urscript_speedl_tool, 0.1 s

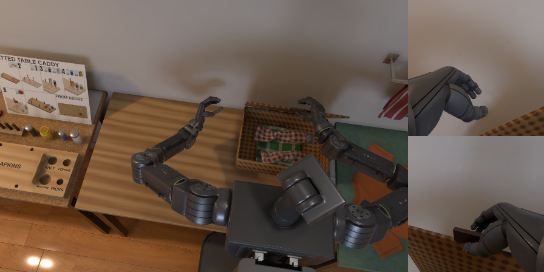R 359 1062 658, -53 60 60, 21 -59 78, 25, tips 13 20 105, 18 58 106, 4 58 106, -10 59 102, -23 60 92. L 70 1204 760, 96 -15 25, 28 31 -91, 23, tips 13 -21 105, 18 -57 105, 3 -57 106, -11 -57 102, -23 -59 92. Base. Camera 1420, 1 89 45, 100 -1 0

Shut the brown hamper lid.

speedl(in_tool([-0.001, -0.079, -0.010, 0.00, 0.01, -0.18]), a=5) # right
rq_move(176) # right
set_thumb([0.000, 0.000, 0.000]) # right
set_index([0.000, 0.000, 0.000]) # right
set_middle([0.000, 0.000, 0.000]) # right
set_ring([0.000, 0.000, 0.000]) # right
set_little([0.000, 0.000, 0.000]) # right
speedl(in_tool([0.019, 0.011, -0.056, 0.06, 0.07, 0.09]), a=5) # left
rq_move(183) # left
set_thumb([0.000, 0.000, 0.000]) # left
set_index([0.000, 0.000, 0.000]) # left
set_middle([0.000, 0.000, 0.000]) # left
set_ring([0.000, 0.000, 0.000]) # left
set_little([0.000, 0.000, 0.000]) # left
set_base([0.000, 0.000, 0.00])
